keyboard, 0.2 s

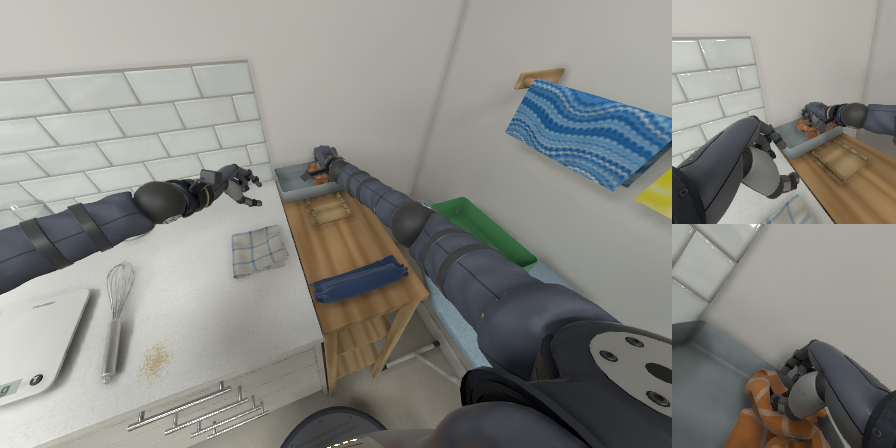R -66 480 776, -20 80 57, -27 -60 75, 20, tips 15 23 124, 15 71 125, 6 44 74, -10 40 66, -21 39 60. L -199 372 473, 53 77 35, 13 34 -93, 25, tips 15 -19 124, 15 -75 125, 6 -43 74, -10 -40 66, -21 -39 60. Base. Head -20 46. Camera 1444, 0 72 70, 100 0 0

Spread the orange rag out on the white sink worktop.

R> d1 f5 w1 i1
